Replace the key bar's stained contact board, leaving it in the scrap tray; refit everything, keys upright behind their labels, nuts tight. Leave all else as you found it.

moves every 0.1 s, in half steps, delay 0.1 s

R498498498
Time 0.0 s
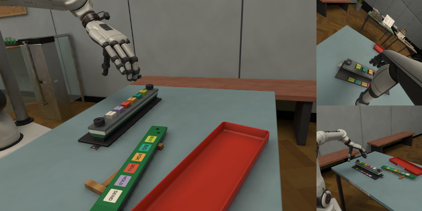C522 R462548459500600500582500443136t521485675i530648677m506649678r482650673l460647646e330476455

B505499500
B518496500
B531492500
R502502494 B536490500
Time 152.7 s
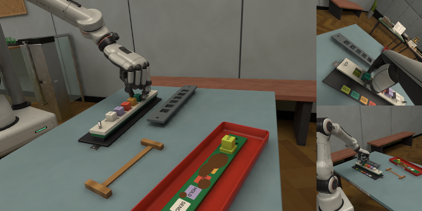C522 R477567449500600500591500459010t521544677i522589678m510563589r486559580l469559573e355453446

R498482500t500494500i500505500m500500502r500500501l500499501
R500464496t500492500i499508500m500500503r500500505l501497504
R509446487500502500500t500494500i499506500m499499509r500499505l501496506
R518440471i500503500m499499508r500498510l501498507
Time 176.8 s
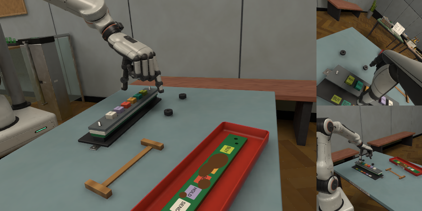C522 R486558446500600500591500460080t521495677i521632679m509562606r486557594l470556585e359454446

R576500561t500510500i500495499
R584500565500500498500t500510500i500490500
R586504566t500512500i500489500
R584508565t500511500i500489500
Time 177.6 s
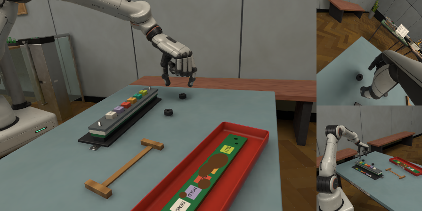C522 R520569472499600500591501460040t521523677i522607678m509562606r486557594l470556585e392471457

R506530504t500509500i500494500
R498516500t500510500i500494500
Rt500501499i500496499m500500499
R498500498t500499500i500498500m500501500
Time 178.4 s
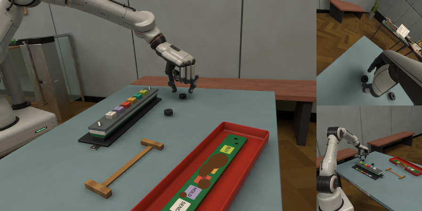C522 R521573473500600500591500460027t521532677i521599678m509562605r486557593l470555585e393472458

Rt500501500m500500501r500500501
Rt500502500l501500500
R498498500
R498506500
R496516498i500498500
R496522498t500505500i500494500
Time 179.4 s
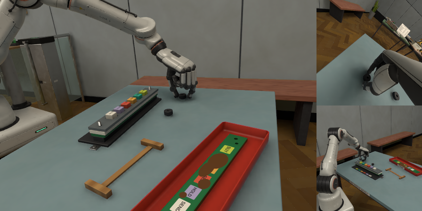C522 R521578472500600500591500459016t522539677i522591679m509562605r486557594l470555585e395474458

Rt500504500i501493500
Rt500501500i500496499
Rt501505499i501493498m500500498r500500498l500501498
Rt501510497i501490496m500499495r500500496l500500496
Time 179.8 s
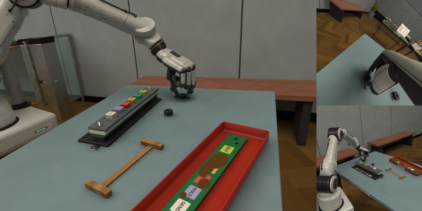C522 R521578472500600500591500459014t521539677i522588678m509562605r486557593l470556584e395474458

Rt502513497i502489497r500500496l501500496
Rt502514497i502489497m500500495r500500496l501501496
R498488498m500500495r500500496l501501496
R498472498i501488497r500500496
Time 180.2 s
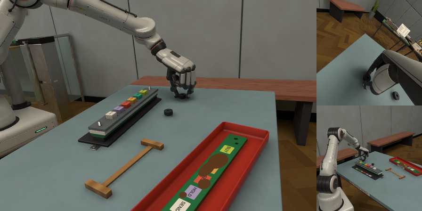C522 R521578472500600500591500460013t521541677i522588678m509562599r486557588l470556579e395473458

R494446500500494500500t501512497m500500496r500501496l500501497
R486424501500488500500m500500496r500501496l500501497
R468414500500484500500
R444422498500482500500m500500496r499501496l500501497
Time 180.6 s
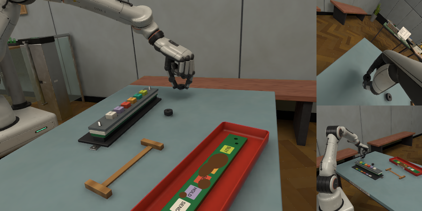C522 R517564472500600500594500467013t521541677i522588679m509562594r486558584l470557575e388468456

R422442499500480500500
R406468500500478502500t502512497m500501497r499501497l500501498
R400492500500480502500
R404504498502482502500m500502498r500502499l500501499
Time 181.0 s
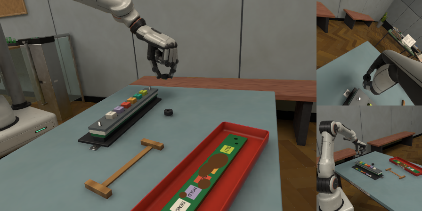C522 R499556472501600499598498482013t521541677i522588679m510563591r486559580l469559573e369457451

R426514499502488502500
R450522499500494504500
R474520500500496504500
R490514499
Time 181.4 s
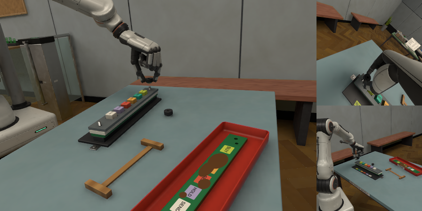C522 R487559472501600500599499488014t522541677i522588679m510564590r486560580l469559572e360454449

hold
R498502500
R498500500
hold
hold
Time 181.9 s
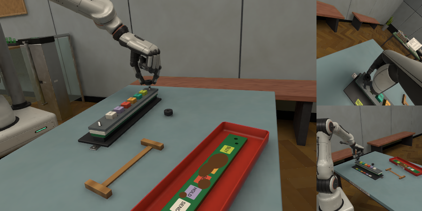C522 R487560472500600500599500488014t522541677i522588679m510564590r486560580l469559572e361454449

R500500498
R500504500
R502508500
R502508500
R500508498
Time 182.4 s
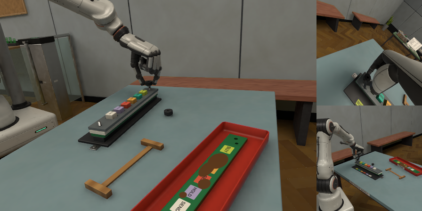C522 R488562472500600500599500488014t522541677i522588679m510564590r486560580l469559572e362455450

R498508498
R498508498
R498504500
hold
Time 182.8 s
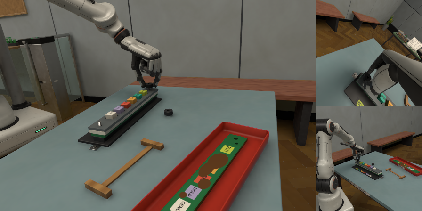C522 R488564472500600500599500488014t522541677i522588679m510564590r486560580l469559572e363455450

hold
R498498500500516500500
R498498500500532500500
R498500500500538500500
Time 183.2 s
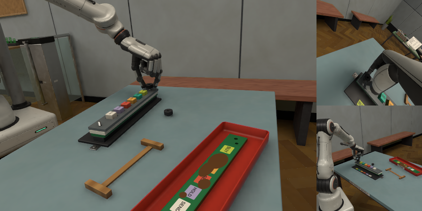C522 R488564472500600500598500480014t521541677i522588679m510564590r486560580l469559572e364455451

R498500500500534500500t502509498i502491497r500501499
R500498500500520500500t501503499i501497499
Rt500499500i500501500r500499500
R498498500i499502500r500499500
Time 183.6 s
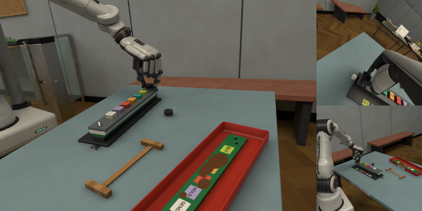C522 R488564472500600501592500461015t521540677i522588678m510564590r486561580l469559572e365456452

Rt501499500i499502500
Rt501498500i500502500
Rt501494500i500507500m500499502r500500502l500499502
R496498498t500490500i500512500m500501505r500499502
Rt500494500i500510500m499500507r500498509l501497507
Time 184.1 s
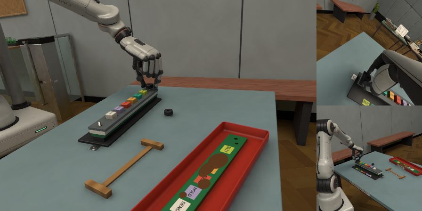C522 R488564472500600500592500462025t521533677i522596679m510563591r486559581l469559574e365456452

R496498498t500498500m499498511r500498506l501499504
R490498497500498500500m499498510l501498508
R469498488500496500500m500498506r500500503l501499506
R449498479500496498500i499499499m500500503
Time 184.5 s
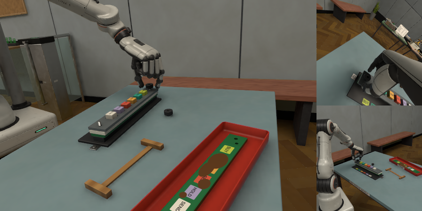C522 R486564472500600500593500463029t521531677i522602679m509562602r486557588l469556581e362455451

R449500487500496498500m500500502r500500503
R460500501500494500500r499500503l500500501
R469500512500494502500i500499500
R475498518500494502500r500500503
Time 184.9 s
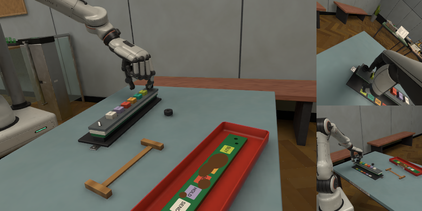C522 R476564471501600500594499466030t521531677i520603678m509561605r486557592l469556584e354453449

R482500525500494502500i501497500m500500501
R492500532500494500500
R502500532500494500500
R512500529500492502500
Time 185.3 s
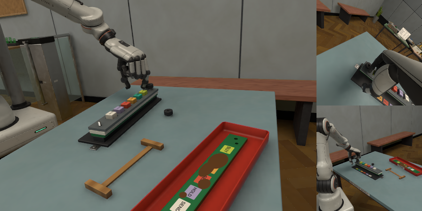C522 R473564476501600500595499470026t521531677i522597677m509561605r486557594l469556584e353453450

R521500521502492502500i500504501
R527500514502494500500i500506501
R530500502500494500500i499507501
R529500492500494500500i499508501
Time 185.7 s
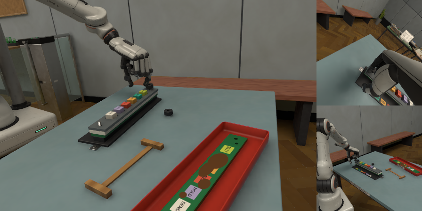C522 R478564480500600500597500474026t521531677i523597678m509561605r486557594l469556584e358454451

R525500480502496500500i498508501
R520500471502496500500i498507501
R510500463500496500500
R499500460500496500500
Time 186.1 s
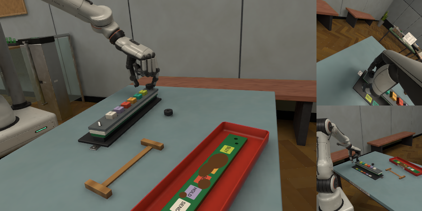C522 R483564477500600500598500479031t521531677i522607679m509561606r486557594l469556584e360454451

R490500465500496500500i499496500
R482500469500496500500i499494499
R473502476500496500500i500493499
R471500486500496500500i500492499
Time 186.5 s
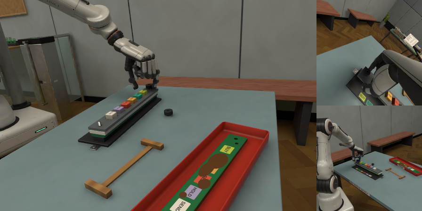C522 R481565470500600500598500482031t521531677i520607679m509561605r486557594l469556584e356453448

R470498498500496500500i501492499
R471498508500494500500i501492499
R475500518500494500500i501493499
R482500527500494500500i502494499
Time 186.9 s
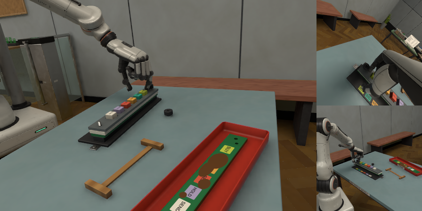C522 R474565470501600500599499486027t521531677i520599677m509561605r486557594l469556584e351452447

R494500530500494502500
R502500530500494502500i501501501
R512500527500494502500i500503501
R521500521500494500500i499504501
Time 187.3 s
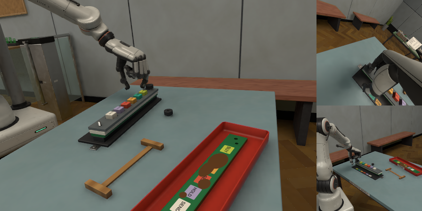C522 R474565476500600500599500489025t521531677i522595677m509561605r486557594l469556584e352453448

R525498512502494500500i499506501
R528498502502494500500i499507501
R529498488500494500500i499508501
R527500478500494500500i498508501
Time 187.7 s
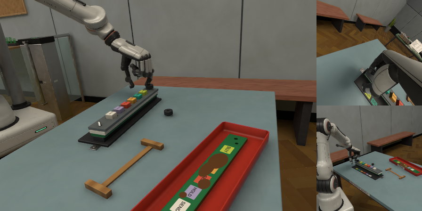C522 R480565478500600500600500495027t521532677i523598678m509561606r486557594l469556584e357454449

R528500468500496498500i498507501
R526502464500498498500i497503500
R516502475i498499500
Ri499498500
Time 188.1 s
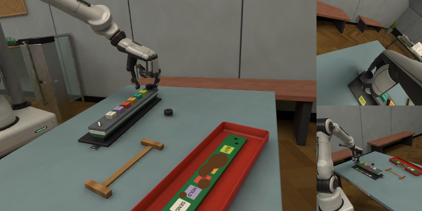C522 R485565472500600500600500498030t521531677i521605679m509561606r486557594l469556584e361454449

R500498498500500500500i500497500
hold
Ri501496499
hold
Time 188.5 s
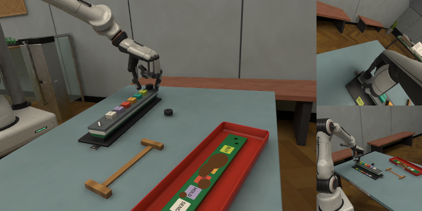C522 R485565472500600500600500498029t521531677i521602678m509561605r486557594l469556584e361454449

R494498496
R490498493
R488498493
R488498493i500499500
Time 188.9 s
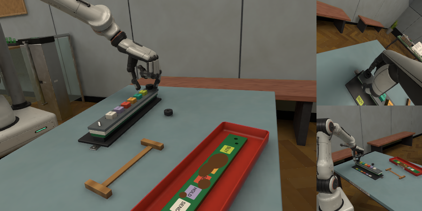C522 R484565471500600500600500498029t521531677i521603678m509561605r486557594l469556584e360454448

R489498491
R489498491
R489498491i500495500
R489500491i500494499
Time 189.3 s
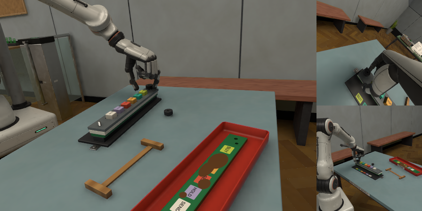C522 R483565470500600500600500498031t521531677i521606679m509561606r486557594l469556584e358454448

R489500489i500492499
R487500491i501491499
R486498493i501491499
R486498495
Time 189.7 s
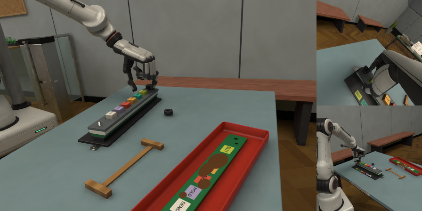C522 R481565467500600500600500498029t521531677i521603678m509561605r486557594l469556584e356453447

R486498495i501492499
R486498497i502493499
R486498501
R486498501
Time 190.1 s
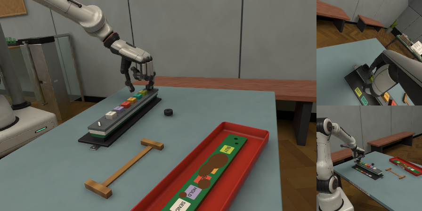C522 R478565467500600500600500497027t521531677i522599678m509561605r486557594l469556584e354453447

R486498503
R486498505i501497499
R486498507
R488498507i500498500
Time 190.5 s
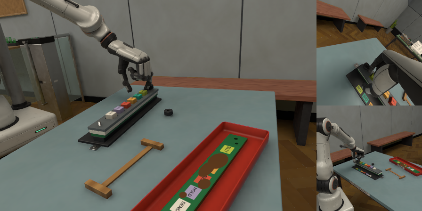C522 R476565467500600500600500497027t521531677i522599677m509561605r486557594l469556584e352452446

R489498509i500499500
R489498511
R489498511
R489500513i501499500
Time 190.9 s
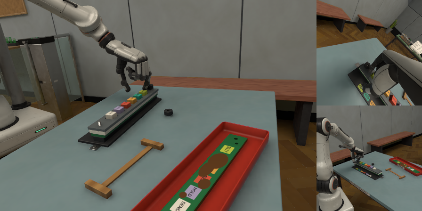C522 R474565468500600500600500497027t521531677i521599677m509561605r486557594l469556584e351452446

R493500516
R495500514i501502501
R497500512i501504501
R499500514
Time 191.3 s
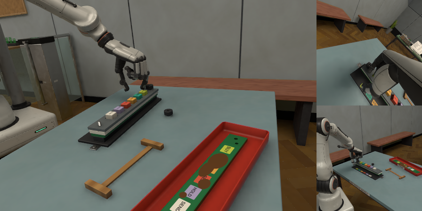C522 R473565471500600500600500497026t521531677i522596677m509561605r486557594l469556584e350452447

R501500514i500506501
R501500512i499507501
R501500512i499508501
R503500512i499509501
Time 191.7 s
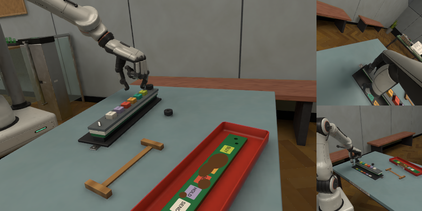C522 R473565474500600500600500498026t521531677i522597677m509561605r486557594l469556584e351452447

R507500510i499509501
R507500508i499510501
R507500508
R509500509i498511501
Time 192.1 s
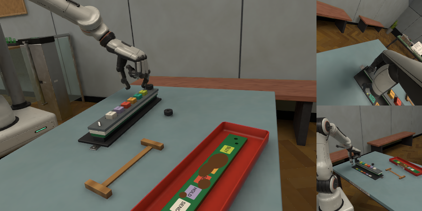C522 R474565476500600500600500498027t521531677i522597678m509562606r486557594l469556584e352452448

R512500507i498512501
R512500503
R512500501i498511501
R512500499
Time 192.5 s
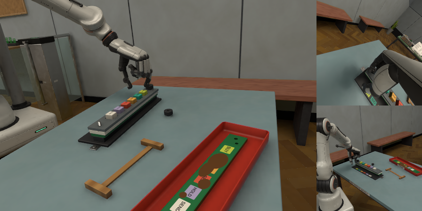C522 R476565478500600500600500498028t521532677i522600678m509562606r486557594l469556584e354453448

R514500497i498511501
R514498495
R512498495i498508501
R512498493
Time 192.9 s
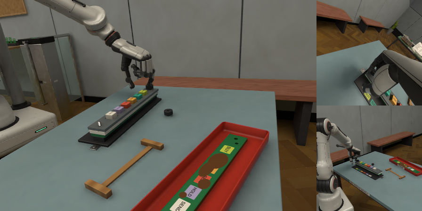C522 R479565478500600500600500499030t521531677i522604679m509561606r486557594l469556584e356453449

R513498491i498506501
R513498489
R513498487i497507500
R511498485
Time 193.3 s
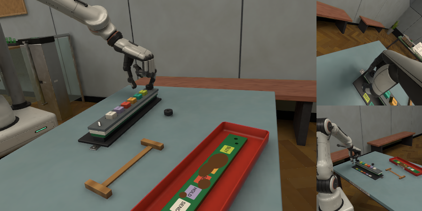C522 R481565478500600500600500499028t521531677i522600679m509561606r486557594l469556584e358454449

R511498483
R513498485
R498498498500500500500i496511501
Ri495511501
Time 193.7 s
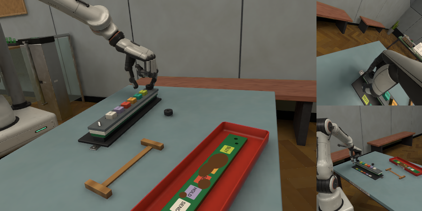C522 R481565478500600500600500500028t521531677i522601678m509561606r486557594l469556584e359454449

Ri496509500
hold
Ri497506500
Ri497505500
R502498494i498505500
R506498500500504500500i498504500
R510498507498506498500i498504500
